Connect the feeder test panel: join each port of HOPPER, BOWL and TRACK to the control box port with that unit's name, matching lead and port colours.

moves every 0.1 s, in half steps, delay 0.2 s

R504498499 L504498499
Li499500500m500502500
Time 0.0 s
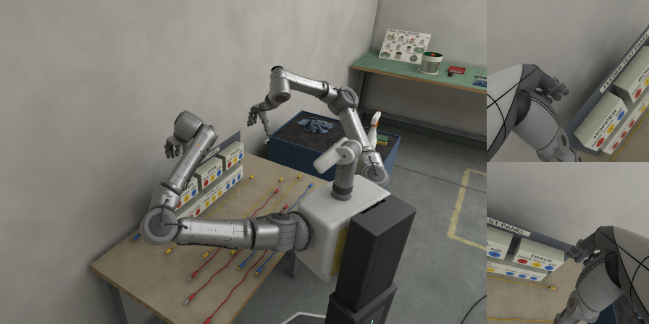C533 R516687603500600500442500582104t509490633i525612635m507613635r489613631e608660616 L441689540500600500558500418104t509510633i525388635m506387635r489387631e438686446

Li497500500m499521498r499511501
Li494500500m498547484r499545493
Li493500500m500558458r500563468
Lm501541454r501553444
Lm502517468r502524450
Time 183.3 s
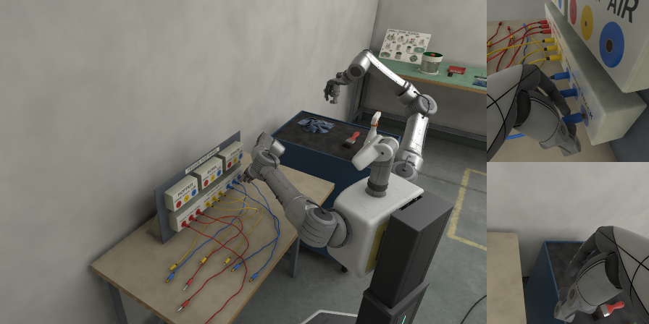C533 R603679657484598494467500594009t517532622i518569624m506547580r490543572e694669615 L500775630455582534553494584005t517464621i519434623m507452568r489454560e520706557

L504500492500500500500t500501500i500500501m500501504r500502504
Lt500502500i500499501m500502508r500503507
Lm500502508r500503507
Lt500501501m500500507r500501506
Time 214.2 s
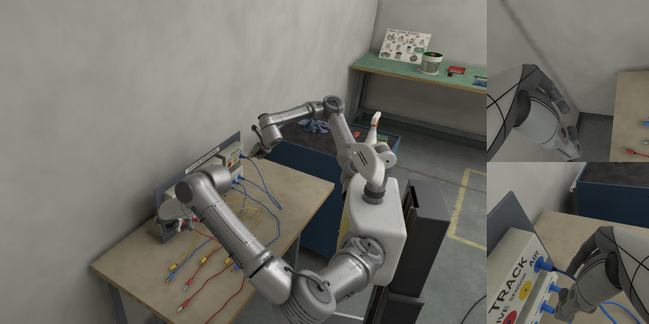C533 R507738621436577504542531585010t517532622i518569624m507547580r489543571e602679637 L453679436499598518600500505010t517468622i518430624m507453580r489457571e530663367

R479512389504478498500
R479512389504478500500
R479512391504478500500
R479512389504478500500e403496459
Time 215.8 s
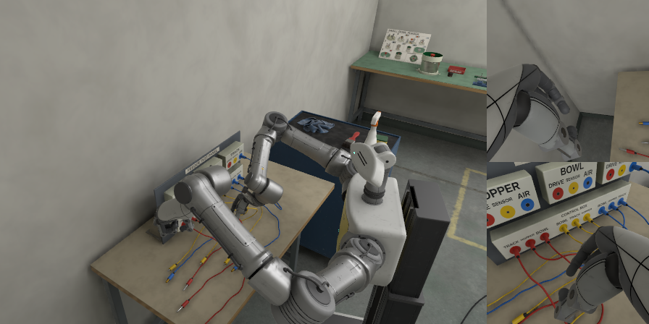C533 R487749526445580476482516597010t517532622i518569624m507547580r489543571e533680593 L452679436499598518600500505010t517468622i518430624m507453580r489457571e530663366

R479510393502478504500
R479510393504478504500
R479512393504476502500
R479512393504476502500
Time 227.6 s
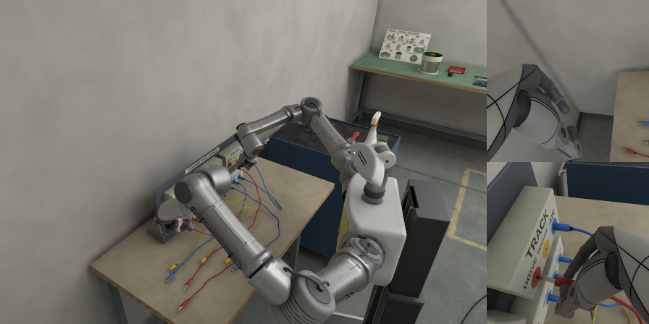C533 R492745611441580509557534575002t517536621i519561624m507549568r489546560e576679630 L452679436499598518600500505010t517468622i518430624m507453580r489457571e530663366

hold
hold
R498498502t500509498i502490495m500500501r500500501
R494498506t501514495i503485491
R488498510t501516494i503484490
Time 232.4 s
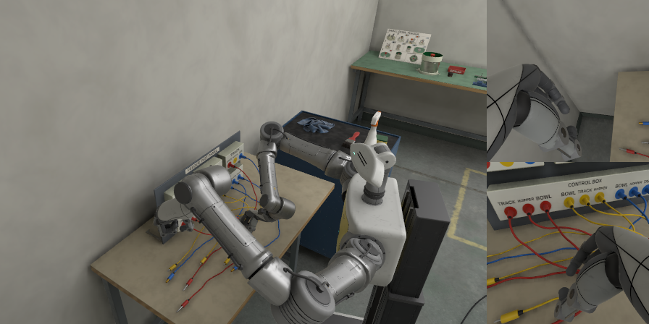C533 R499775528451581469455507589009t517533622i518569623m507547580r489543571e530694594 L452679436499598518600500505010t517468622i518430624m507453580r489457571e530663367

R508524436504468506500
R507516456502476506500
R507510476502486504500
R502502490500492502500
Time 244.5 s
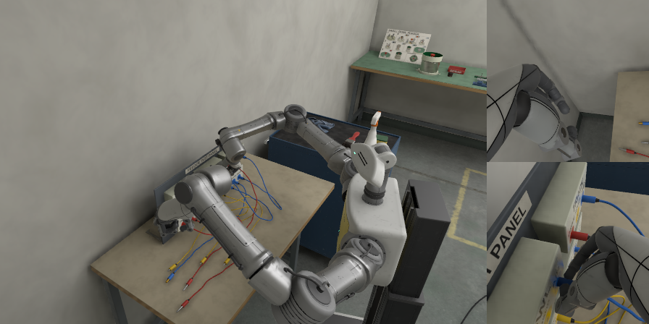C533 R474744598442581506555533576002t517537622i519561623m507549568r489546560e557684621 L452679436499598518600500505010t517468622i518430624m507453580r489457571e530663367

R518474491500494498500t500499500i500501500
R525468481502488500500t499495500i499506500m500499502r500499502
R525472469504480500500t499496500i499506500m500499506r500499505
R515488452506474500500i499505500m500499506r500499506
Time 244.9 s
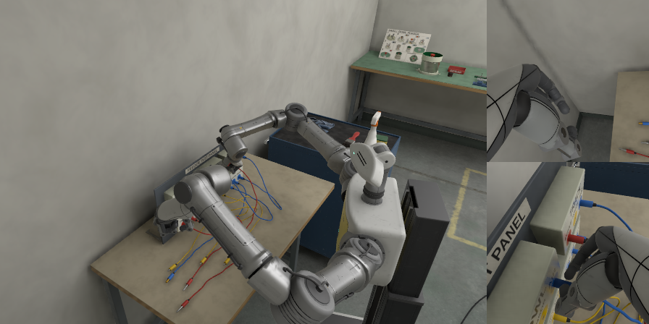C533 R476741596443582504553533578003t517536622i519563623m507549568r489546560e558682621 L452679436499598518600500505010t517468622i518430624m507453580r489457571e530663367

R500506432508470500500t500499500m500500507r500499506
R489522414508470500500m500500506r500499505
R485532406506470500500m500499505r500499504e447508462
R483536403506470500500m500499503r500499503e443510456
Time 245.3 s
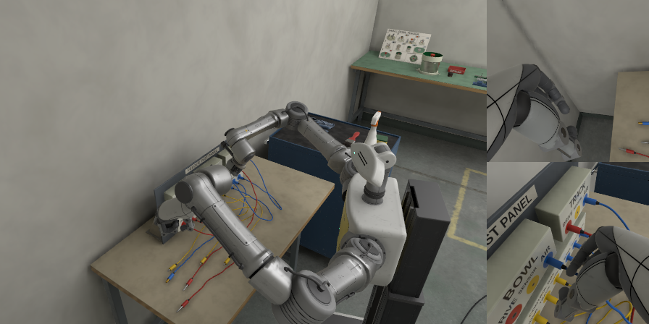C533 R478739584442582497537529588009t517533622i518569623m507548576r489544567e558680620 L452679436499598518600500505010t517468622i518430624m507453580r489457571e530663366

R483536403506468500500e441512450
R483536403506468500500
R483536401506470502500
R483536403506470502500m500501501
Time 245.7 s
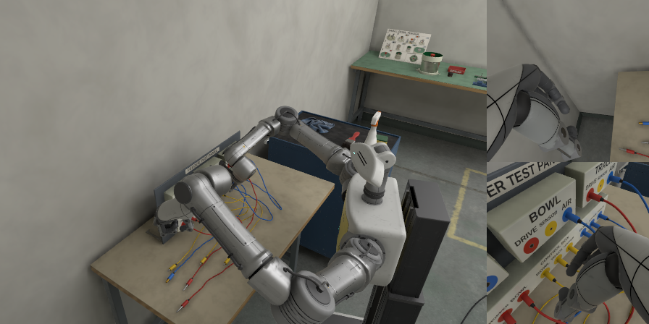C533 R473747563444582489516524596009t517533622i518569623m507547579r489543571e547681611 L452679436499598518600500505010t517468622i518430624m507453580r489457571e530663366

R483536403506470502500
R483536403506470502500
R481534403506470502500
R481534405506470504500
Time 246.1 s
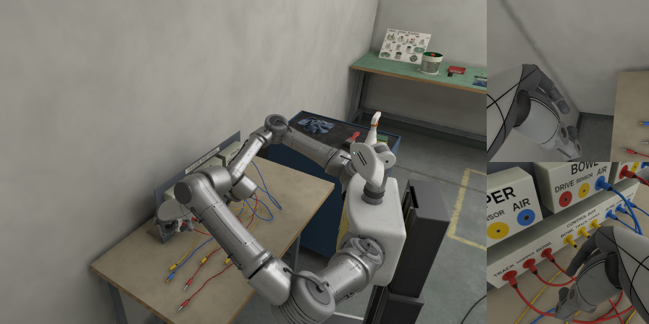C533 R469756541447582481494519598009t517533622i518569623m507547580r489543571e535685599 L452679436499598518600500505010t517468622i518430624m507453580r489457571e530663366

R483534405504468504500
R483536405504468506500
R483536405504470506500
R481534405504470506500
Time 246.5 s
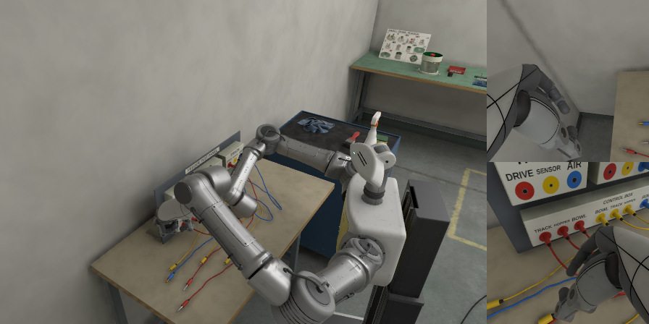C533 R465764520451583473471514595009t517533622i518569623m507547580r489543571e526690585 L452679436499598518600500505010t517468622i518430624m507453580r489457571e530663366

R481534403504470506500
R481534403504470506500
R481534405504470506500
R481534405504468506500
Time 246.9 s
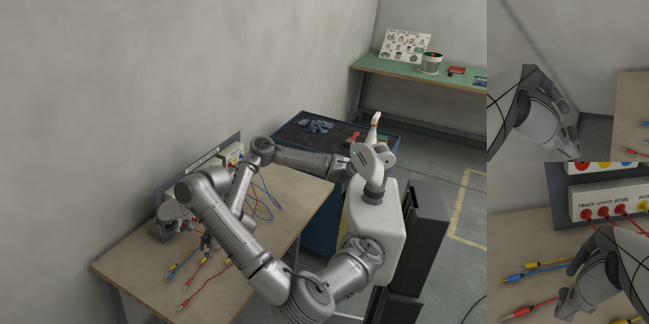C533 R460772498455582465451509586009t517533622i518569623m507547580r489543571e519696571 L452679436499598518600500505010t517468622i518430624m507453580r489457571e530663367

R481532407504468506500
R482528415504470506500
R484524426502470508500
R488518444500472508500
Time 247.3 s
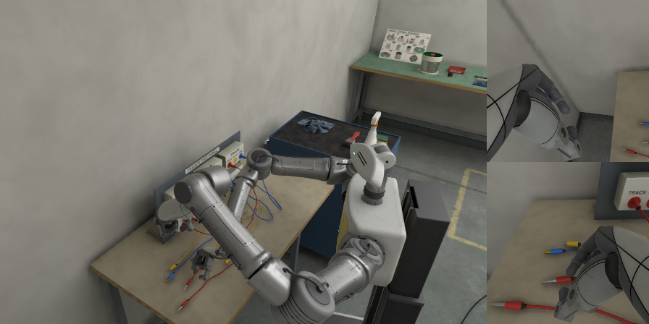C533 R456780477461582458432504573009t517532622i518569623m507547580r489543571e516702556 L452679436499598518600500505010t517468622i518430624m507453580r489457571e530663367

R493512464500480506500
R495504482500490504500
R498498494500496502500
hold
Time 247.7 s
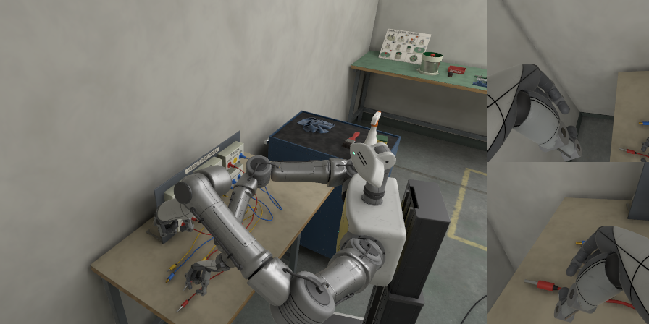C533 R454784466465581453420500560009t517532622i518569623m507547580r489543571e515706549 L452679436499598518600500505010t517468622i518430624m507453580r489457571e530663367

R502496504
hold
hold
hold
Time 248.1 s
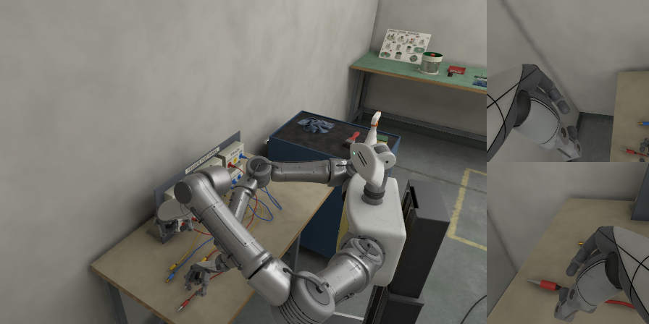C533 R453784465465581453420500560009t517532622i518569623m507547580r489543571e515706548 L452679436499598518600500505010t517468622i518430624m507453580r489457571e530663367

R502498504
hold
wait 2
R496502496
R488508490
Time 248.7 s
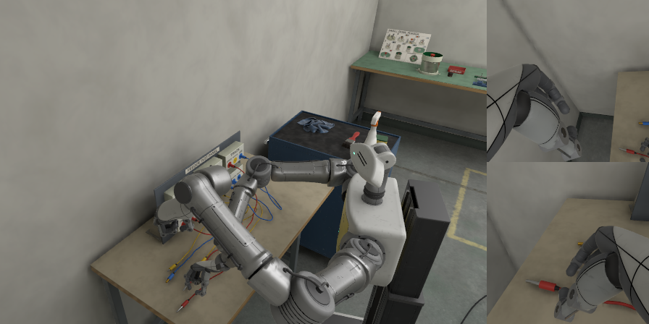C533 R453784466465581453420500560009t517532622i518569623m507547580r489543571e515706548 L452679436499598518600500505010t517468622i518430624m507453580r489457571e530663367

R481516481500498500500
R475520475
R477522477
R483522481
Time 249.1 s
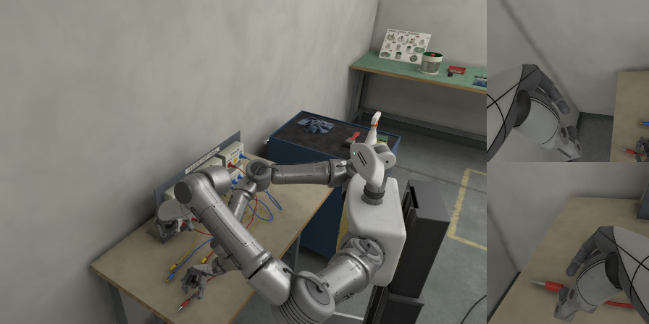C533 R450786462466581453419500559009t517532622i518569623m507547580r489543571e515709545 L452679436499598518600500505010t517468622i518430624m507453580r489457571e530663367

R492522492
R500520498
R502514502
R504510502
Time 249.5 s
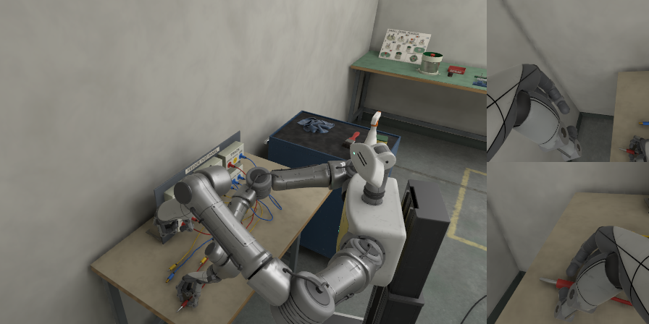C533 R446792459466581453419500559009t517532622i518569623m507547580r489543571e516714540 L452679436499598518600500505010t517468622i518430624m507453580r489457571e530663367

hold
Ri500500501
Rt500499501
hold
Rt500500501i500499501
R502502500t500504500i500496500
Ri501495500
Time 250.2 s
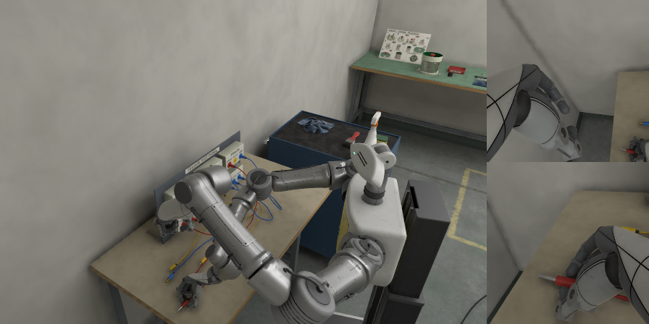C533 R446793459465581452419500559009t517533622i518569624m507547580r489543571e516715539 L452679436499598518600500505010t517468622i518430624m507453580r489457571e530663367

Rt501505500i501495500
Rt500504500i500495500
Rt501504500i500498500
Rt500502500i500497499
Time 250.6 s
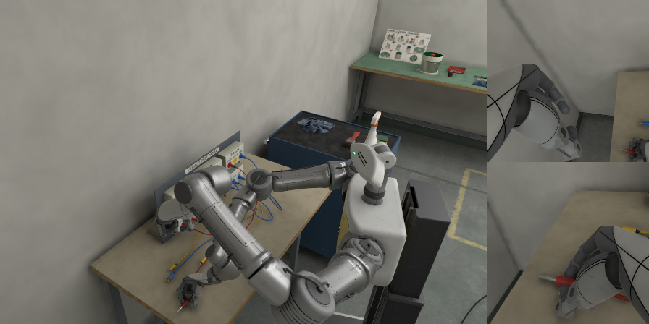C533 R446793459465581452419500559003t517537622i519564624m507547580r489543571e516715539 L452679436499598518600500505010t517468622i518430624m507453580r489457571e530663367

Rt500506498i501493497m500500497r500501497
Rt501511496i502488494r500500497
Rt501511496m500500496r500500497
Rt501512496i502489495m500500497r500500497
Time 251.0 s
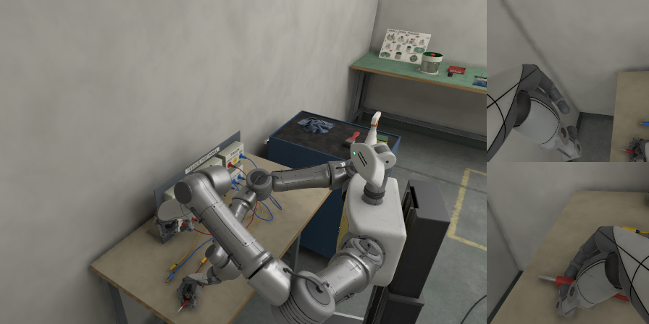C533 R446793459465581452419500559001t518537622i519563623m507547579r489544569e516715539 L452679436499598518600500505010t517468622i518430624m507453580r489457571e530663367

Rt501512496m500500497r500500497
Rt501512496m500500497r500500497
R502496502t501512496m500500497r500501497
R502490502t501512496m500500497r500501497
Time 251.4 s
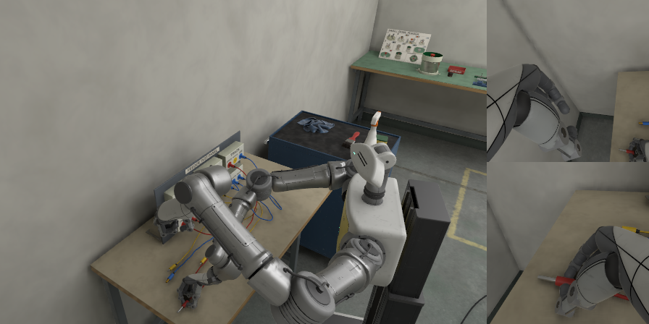C533 R446793459466581452419500559001t518538621i519562623m507548575r489544566e516715539 L452679436499598518600500505010t517468622i518430624m507453580r489457571e530663367

R502474504t501510497i502491496m500500497r500501497
R506460510500502500500t500506498i501494497m500500497
R511454526498510498500t500505499i501496498m500500497r500501498
R515452544496520496500t500505499m500501498
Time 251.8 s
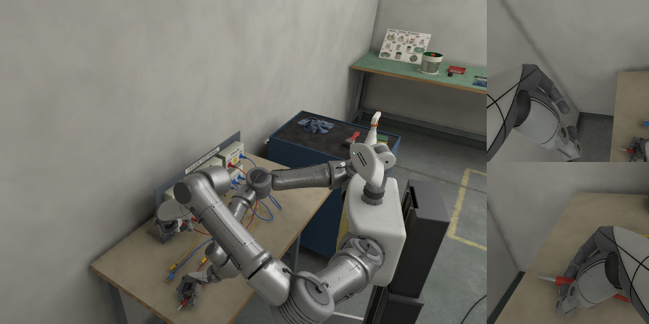C533 R446790459465581453419500559001t518538622i519562623m507548571r489545562e516714540 L452679436499598518600500505010t517468622i518430624m507453580r489457571e530663367

R522456565494528496500t500506498i501494497r500502499
R526462581494532494500t500507498i501493497
R529462589494536494500t500508497i501492496
R529462589494538494500t500510497i501491496
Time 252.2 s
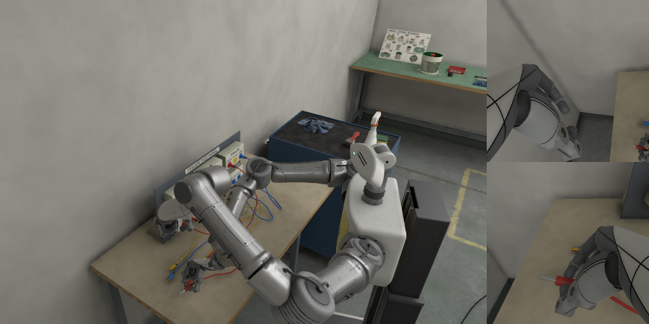C533 R449781470460580456430504571002t518538622i519562623m507548568r489546560e515707547 L452679436499598518600500505010t517468622i518430624m507453580r489457571e530663367

R529464587494538492500t500511496i501490495
R529464589496538492500t501512496i502488495
R527462589496538492500t500512496
R527462589494538494500t500512496
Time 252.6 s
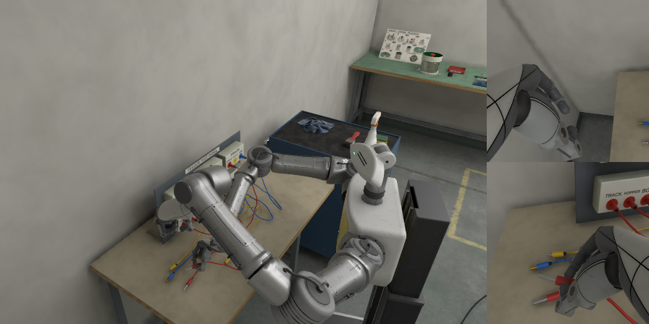C533 R455773489453580464452511587001t518538622i519562623m507549568r489547560e516701559 L452679436499598518600500505010t517468622i518430624m507453580r489457571e530663367

R527462589494538494500t501512495i502488494m500500499
R527464589494538494500t501512495
R527462589494538496500t501512495
R527464589492538498500t500512496
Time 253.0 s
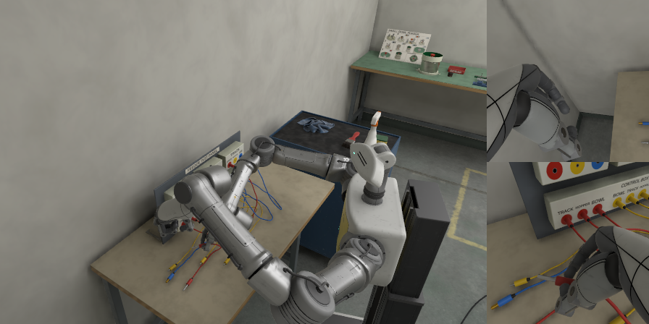C533 R461765511447581475481517597001t518538622i519562624m507549567r489547560e520694573 L452679436499598518600500505010t517468622i518430624m507453580r489457571e530663367

R529464589492538498500t500512496
R527464589492538498500t500512496
R527462589492538500500t500512495
R527464589492538500500t500512495
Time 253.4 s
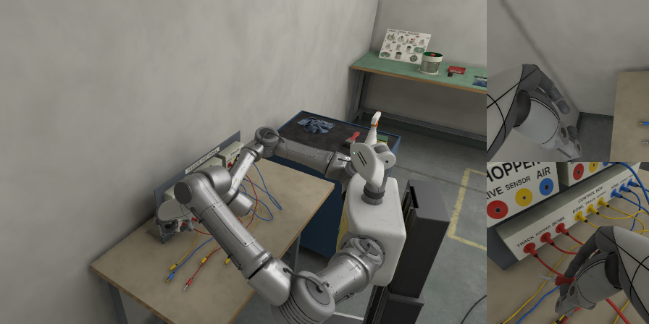C533 R466758527443581484505523597001t518538622i519562624m507549567r489547560e524692583 L452679436499598518600500505010t517468622i518430624m507453580r489457571e530663366

R529464589492538500500t500512495e535472549
R527462589492538500500t500512496e539462547
R527462587492538498500t500512496e539470545
R525466587492536498500t500512496e539470541
